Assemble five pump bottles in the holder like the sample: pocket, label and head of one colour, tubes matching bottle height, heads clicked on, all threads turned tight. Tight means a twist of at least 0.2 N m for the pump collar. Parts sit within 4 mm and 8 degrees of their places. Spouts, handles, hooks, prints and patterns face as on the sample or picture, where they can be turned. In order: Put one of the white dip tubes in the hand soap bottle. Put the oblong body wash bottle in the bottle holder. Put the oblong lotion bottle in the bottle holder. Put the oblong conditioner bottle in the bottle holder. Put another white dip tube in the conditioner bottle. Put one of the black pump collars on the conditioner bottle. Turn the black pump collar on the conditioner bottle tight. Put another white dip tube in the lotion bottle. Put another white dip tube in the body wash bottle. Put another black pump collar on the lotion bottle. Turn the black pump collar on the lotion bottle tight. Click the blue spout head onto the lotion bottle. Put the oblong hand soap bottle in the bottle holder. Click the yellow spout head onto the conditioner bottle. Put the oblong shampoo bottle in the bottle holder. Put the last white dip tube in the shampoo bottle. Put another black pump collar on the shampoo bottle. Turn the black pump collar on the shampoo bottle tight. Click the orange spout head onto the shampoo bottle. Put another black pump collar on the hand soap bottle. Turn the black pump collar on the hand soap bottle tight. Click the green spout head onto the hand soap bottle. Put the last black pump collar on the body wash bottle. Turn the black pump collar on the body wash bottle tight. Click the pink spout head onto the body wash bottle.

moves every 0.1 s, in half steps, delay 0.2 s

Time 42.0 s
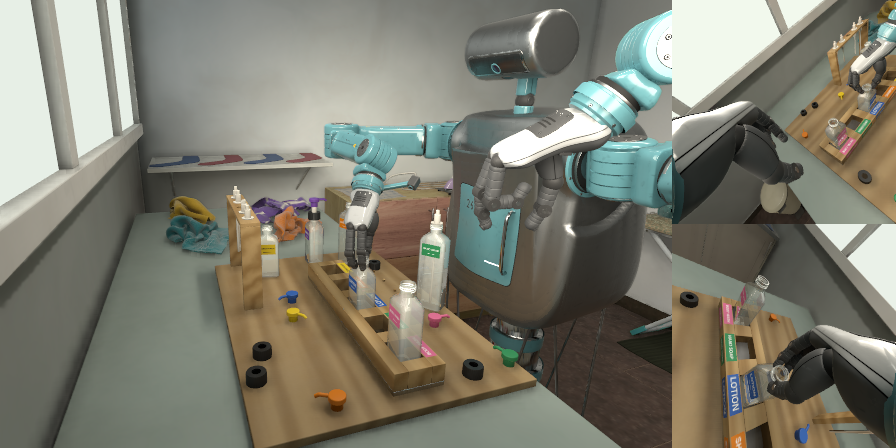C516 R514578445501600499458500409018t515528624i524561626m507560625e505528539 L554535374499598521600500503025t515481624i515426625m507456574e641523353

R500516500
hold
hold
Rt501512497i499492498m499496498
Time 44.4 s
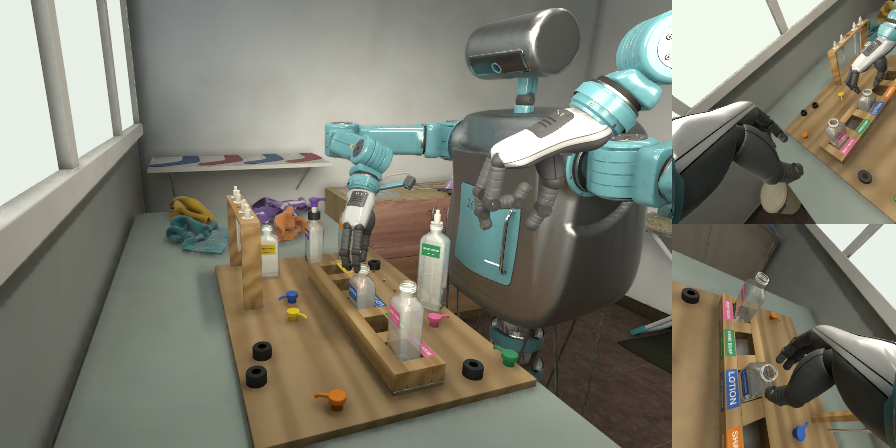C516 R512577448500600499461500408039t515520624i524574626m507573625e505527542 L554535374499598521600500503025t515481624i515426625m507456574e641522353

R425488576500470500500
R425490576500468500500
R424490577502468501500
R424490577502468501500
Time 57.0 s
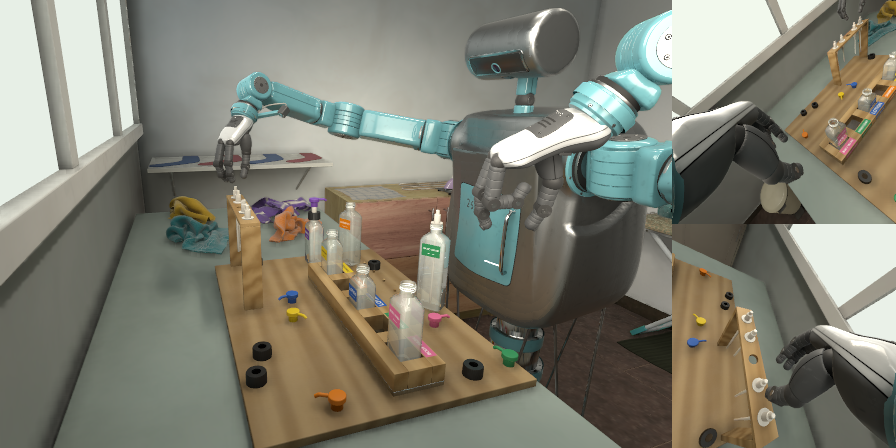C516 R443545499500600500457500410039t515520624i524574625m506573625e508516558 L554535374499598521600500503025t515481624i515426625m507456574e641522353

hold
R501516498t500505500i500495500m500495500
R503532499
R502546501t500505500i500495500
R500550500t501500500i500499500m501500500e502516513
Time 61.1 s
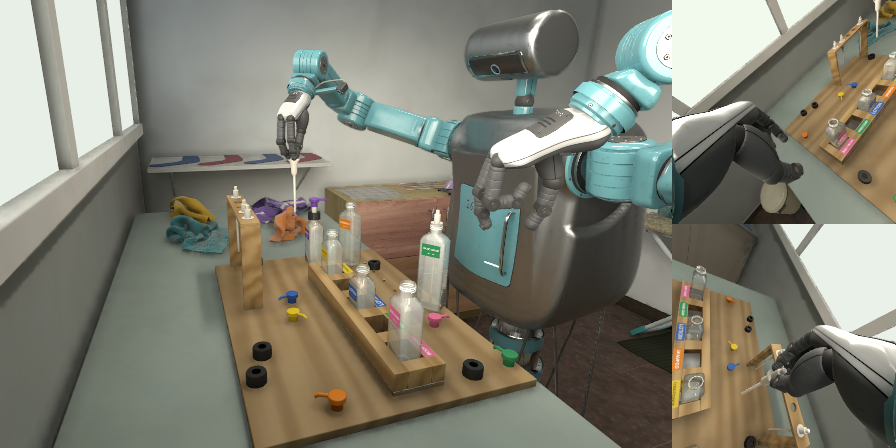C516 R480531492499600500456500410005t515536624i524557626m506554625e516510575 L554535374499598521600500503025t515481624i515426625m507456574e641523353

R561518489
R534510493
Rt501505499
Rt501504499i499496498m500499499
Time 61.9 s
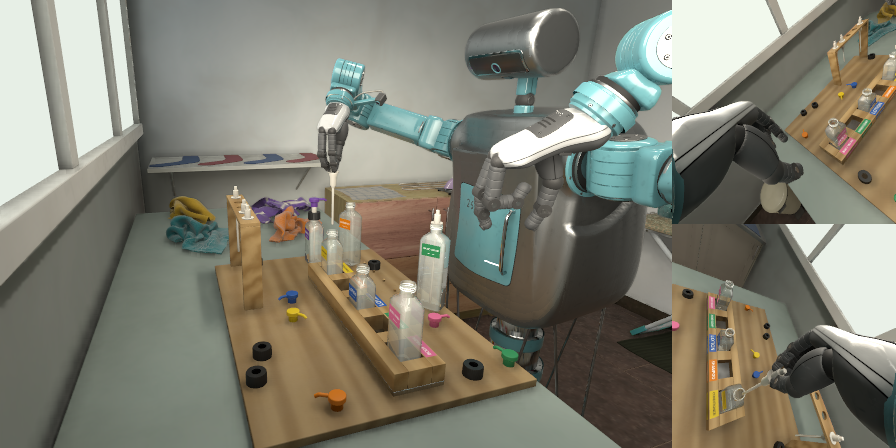C516 R500537488500600500457500410005t515535625i524556625m506554624e519509579 L554535374499598521600500503025t515481624i515426625m507456574e641522353

R499516502494500498500
R499530502494500498500
R500542500
R500558500
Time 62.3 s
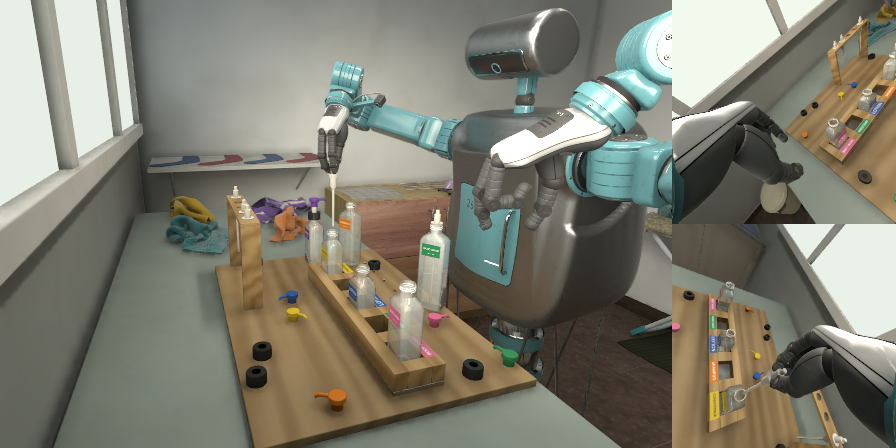C516 R500538488501600498457498410005t515535625i524557625m506554624e519511580 L554535374499598521600500503025t515481624i515426625m507456574e641522353

R500570500
R499576502
R500576500
R500570500e502522507
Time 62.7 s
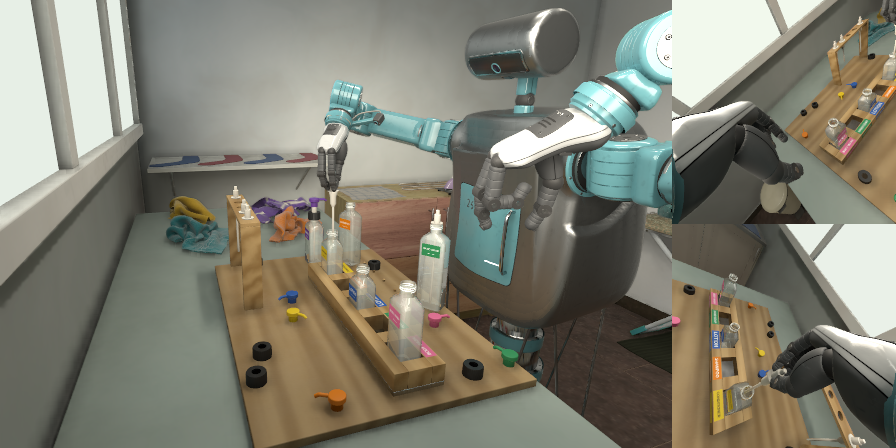C516 R500550488501600497457497410005t515535625i524557625m506554624e519516582 L554535374499598521600500503025t515481624i515426625m507456574e641522353

R500562500
R500548500
R500536500
R500526500
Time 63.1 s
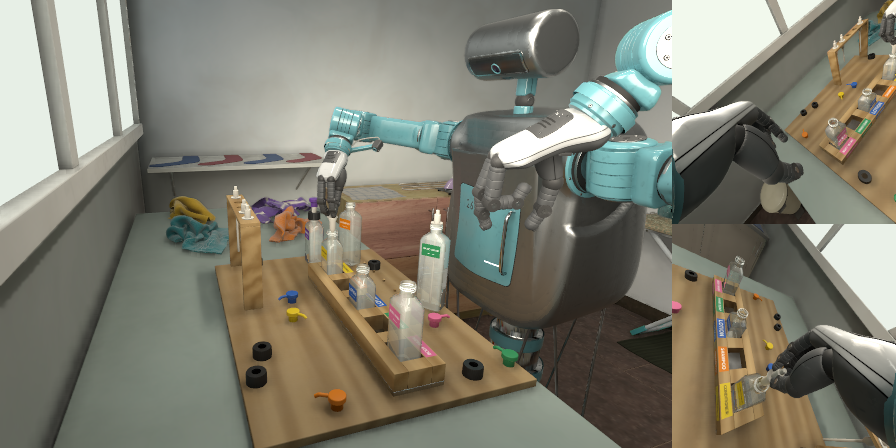C516 R500564488501600497457497410005t515535625i524557625m506554624e520521584 L554535374499598521600500503025t515481624i515426625m507456574e641523353

R500520500
R500510500
hold
hold
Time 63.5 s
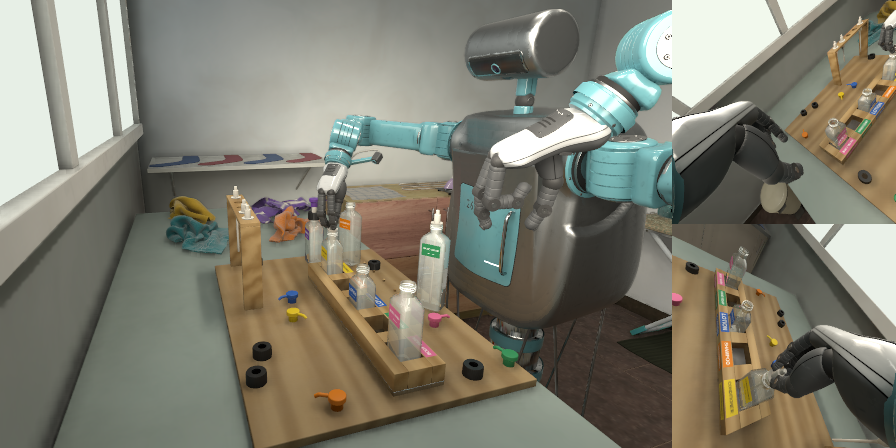C516 R500571488501600497457497410005t515535625i524557625m506554624e520524584 L554535374499598521600500503025t515481624i515426625m507456574e641523353

Rt501502499i500498499
Rt500501500i500499500m500499500
Rt500499500i500501500m500501500
Rt500498500i500502500m500502500
Rt500498500i500503500m500503500
Rt500497500i500503500m500504500
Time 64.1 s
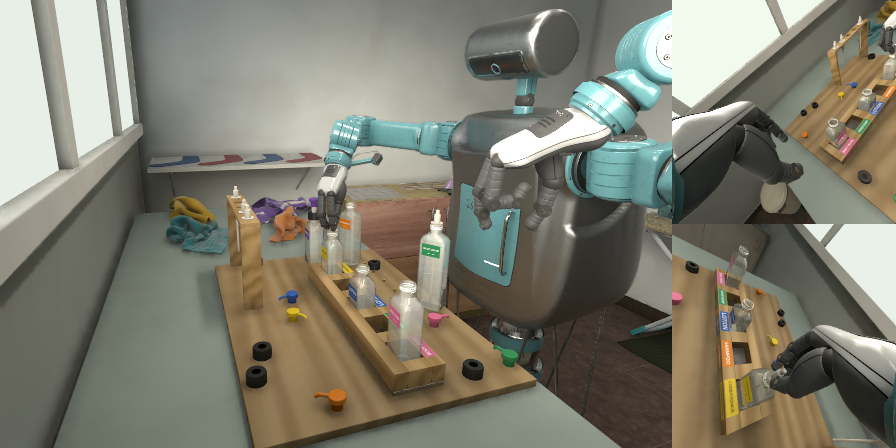C516 R500571488501600497457497410007t515534625i524557626m506554624e520524584 L554535374499598521600500503025t515481624i515426625m507456574e641523353

Rt500493500i500508500m500509501
Rt501488500i500512500m500514501
Rt501486500i500516500m500517501
Rm500513500
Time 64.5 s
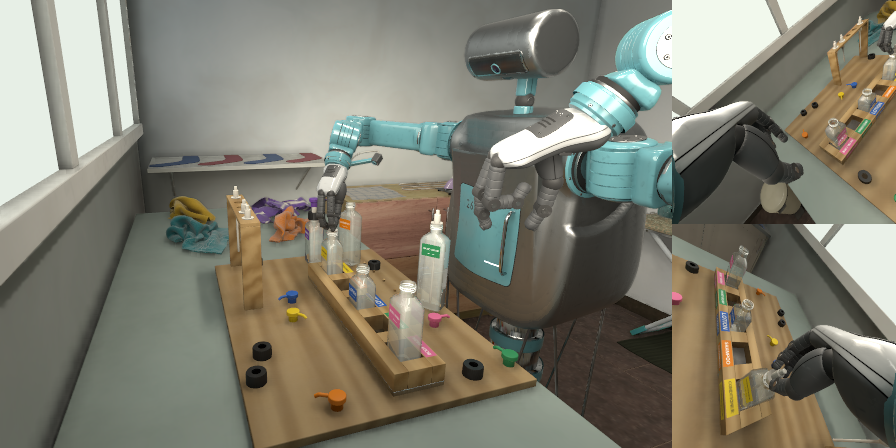C516 R500571488501600497457497410014t514531625i524561625m506559624e520524584 L554535374499598521600500503025t515481624i515426625m507456574e641523353

hold
Ri500502500
hold
hold
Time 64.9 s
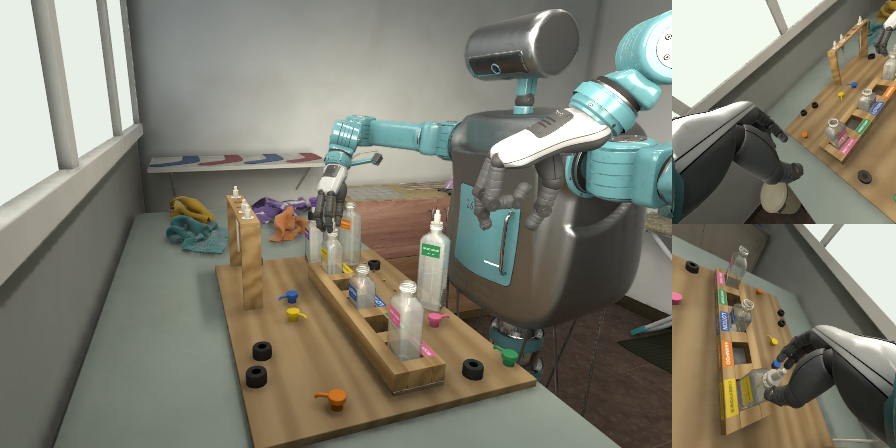C516 R500571488501600497457497410044t515518625i524577625m506576625e520524584 L554535374499598521600500503025t515481624i515426625m507456574e641523353

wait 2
R500494500
R500480500
R491472507501498503500
R474470521502492505500
R451482536504484506500
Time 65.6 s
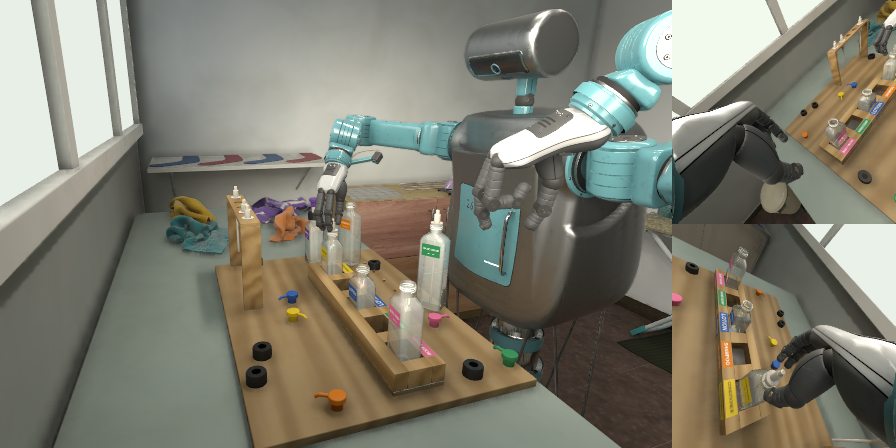C516 R500569488501600496457497410045t515517625i524577625m506577625e520524584 L554535374499598521600500503025t515481624i515426625m507456574e641523353

R434506551504478508500
R422526560505474510500
R419532563504474512500
R419532563504474512500e507510509
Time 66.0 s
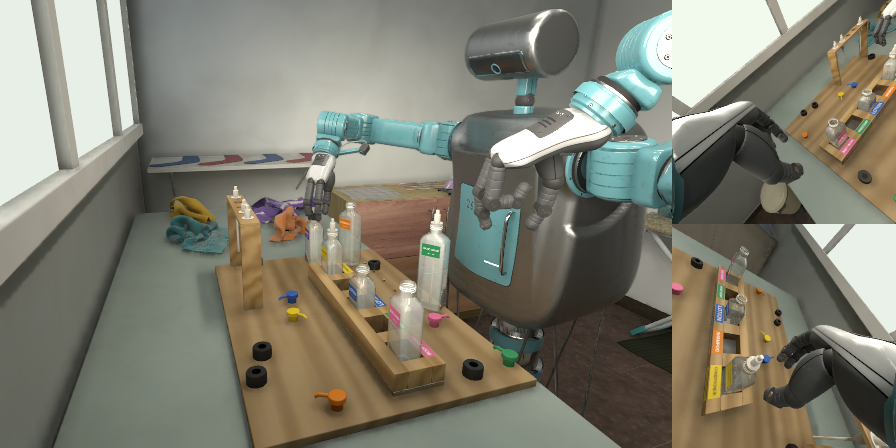C516 R490566495497600499466498406045t515517625i524577625m506577625e522523587 L554535374499598521600500503025t515481624i515426625m507456574e641523353

R418532565504472512500
R416532564504472512500
R417534562504472514500
R421538557502474513500
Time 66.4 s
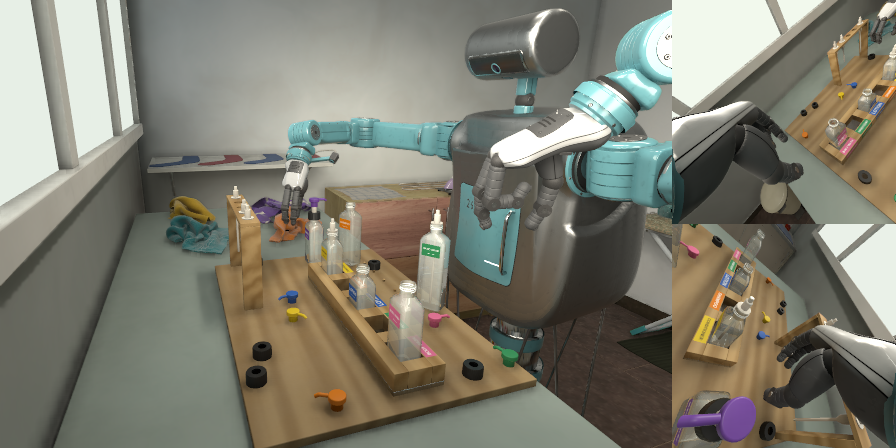C516 R473573509489599500485498401045t515517625i524577625m506577625e523526589 L554535374499598521600500503025t515481624i515426625m507456574e641522353

R426546548502478511500
R440556528503482510500
R461570501
R479568482e481524468
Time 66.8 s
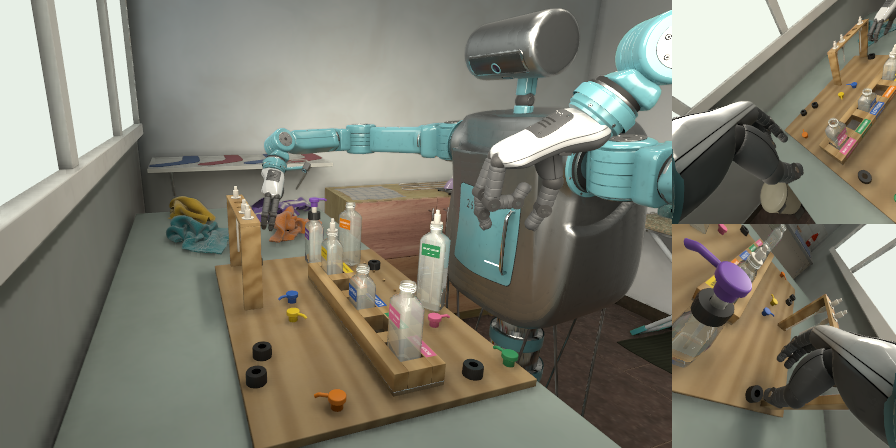C516 R456581520482598498504499400045t515517625i524577625m506577625e520531584 L554535374499598521600500503025t515481624i515426625m507456574e641522353

R489554482e487518476
R494532487499500502500e494510487
hold
hold
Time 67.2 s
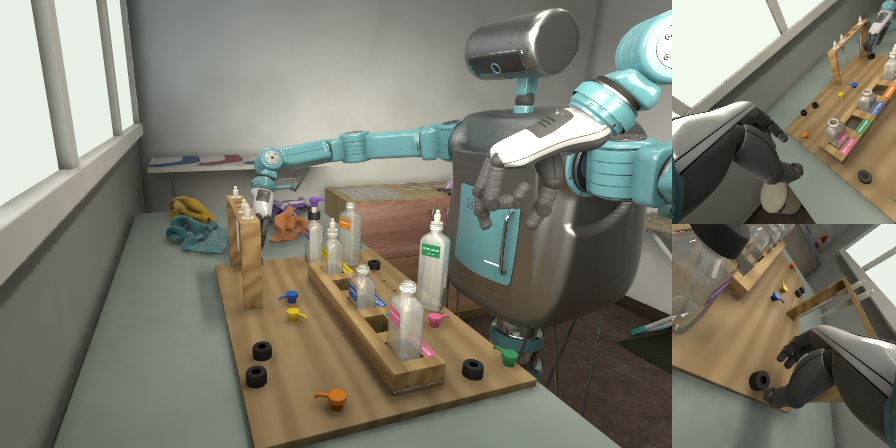C516 R450594519480598499508500400045t515517625i524577625m506577625e516536577 L554535374499598521600500503025t515481624i515426625m507456574e641522353

hold
hold
R498512499
R497524501
